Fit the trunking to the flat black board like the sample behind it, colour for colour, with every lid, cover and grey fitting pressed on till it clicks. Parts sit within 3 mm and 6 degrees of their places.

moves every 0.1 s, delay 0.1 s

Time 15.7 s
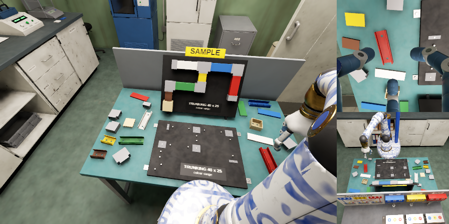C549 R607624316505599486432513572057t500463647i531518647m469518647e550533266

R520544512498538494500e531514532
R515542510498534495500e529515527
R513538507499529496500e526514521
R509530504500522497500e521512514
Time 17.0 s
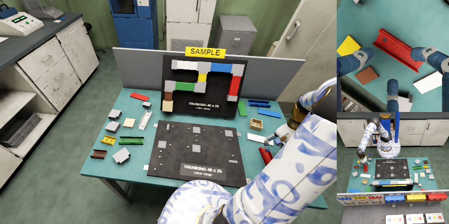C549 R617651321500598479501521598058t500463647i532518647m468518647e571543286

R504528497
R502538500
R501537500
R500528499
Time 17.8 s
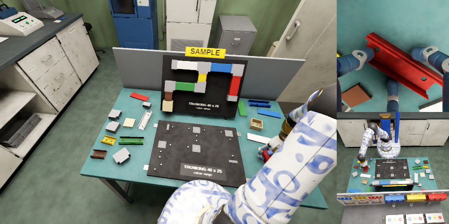C549 R618670320499598479501521598059t500462647i532519647m468519647e578550293

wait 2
R500500500t500502500i498499500m502499500
R500501500t500508500i493496500m507496500
Rt500512500i489494500m511494500
Rt500506500i495497500m505497500
Rt500503499i495497498m505497498
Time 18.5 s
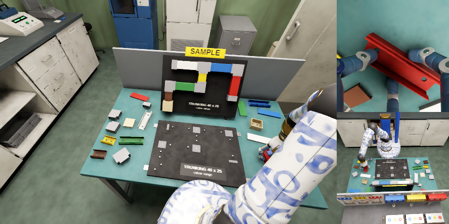C549 R619670320499598479501521598046t500469647i527516647m473515647e578550293

Rt500503498i491496496m509496496
Rt500504498i490495496m510495496
hold
hold
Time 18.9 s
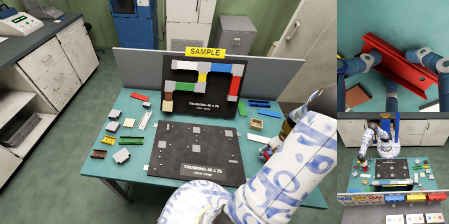C549 R619670320499598479501521598039t500474645i526512646m474512646e578550293

Rm509498497
hold
hold
hold
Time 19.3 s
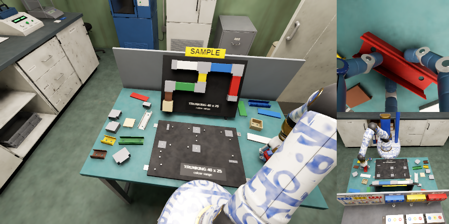C549 R619670320499598479501521598038t500476644i526511646m474511646e578550293

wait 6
R500491500
R498480501
R491471503500501500500
R483468507500502500500
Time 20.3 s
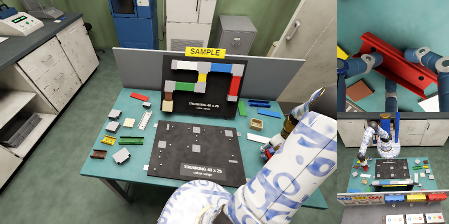C549 R618664320500598479502521598038t500476644i526511646m474511646e576548291

R468473513500503500500
R454482519501504500500
R446491522501505500500
R445498522501505501500
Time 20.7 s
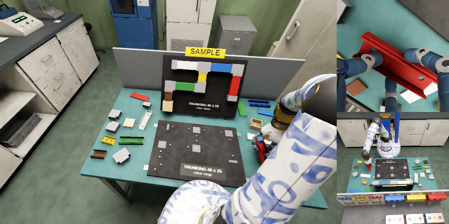C549 R602654326499598481507519598038t500476644i526511646m474511646e567542287

R449502521501504501500
R455507518500504501500
R467514514500503500500
R480519509
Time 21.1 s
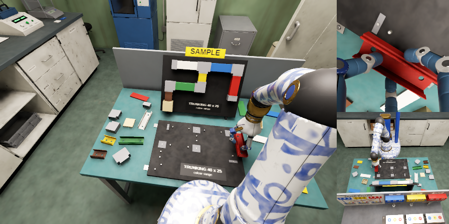C549 R581656335498598481513519597038t500476644i526511646m474511646e559541289

R490519504501501501500
R497516501
R500509500
hold
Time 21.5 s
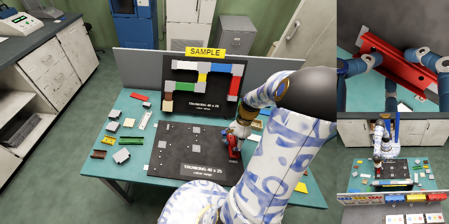C549 R577664336497598481514519597038t500476644i526511646m474511646e559543294

hold
hold
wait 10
R500502499
R501503498
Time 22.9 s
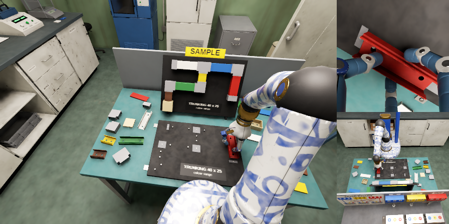C549 R577664336497598482514519597038t500476644i526511646m474511646e559544294

R501502498
hold
R500502500
R500504500
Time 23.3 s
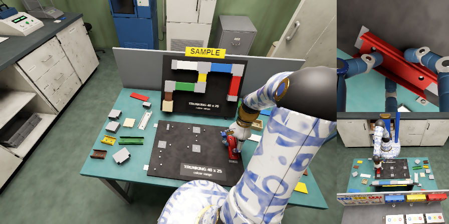C549 R578665336497598482514519597038t500476644i526511646m474511646e560544294

R500505500
R500505500
R500505500
R500504500
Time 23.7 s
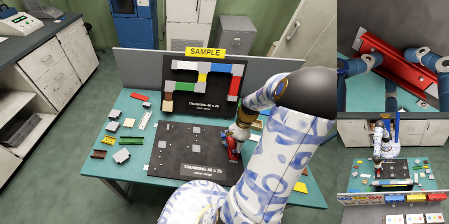C549 R578667336497598482514519597037t500476644i526511646m474511646e560545296

R500502500
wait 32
Ri492499498m508499498
R500500499t500495501i498502499m502503499
R500499499t500486502i506507501m494507501
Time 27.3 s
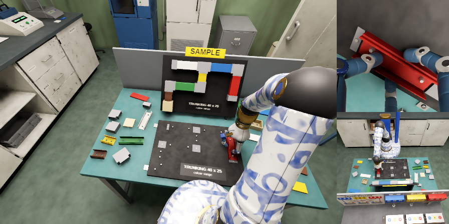C549 R578668336497598482514518597037t500476644i526510646m474510645e560545296

R500498500t500483502i511510501m489510501
R500493500i511510501m489510501
R499487500i507506500m493506500
R497480500i502502500m497502500
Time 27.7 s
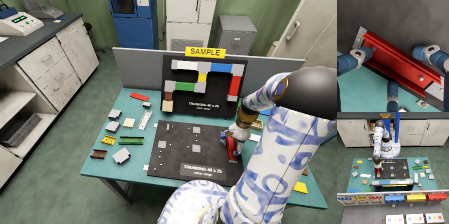C549 R578666335497598482514519597066t500459647i536520647m464520647e560544295

R491477501t500499500
R474481503501500500500
R457489505
R446495506501499500500
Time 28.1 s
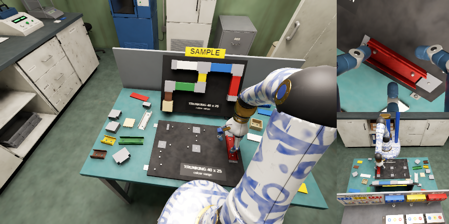C549 R570657336498598483514517597069t500458647i537521647m463521646e556541290

R442498506502499500500
R440500504
R441500502502500500500
R441500501503500501500
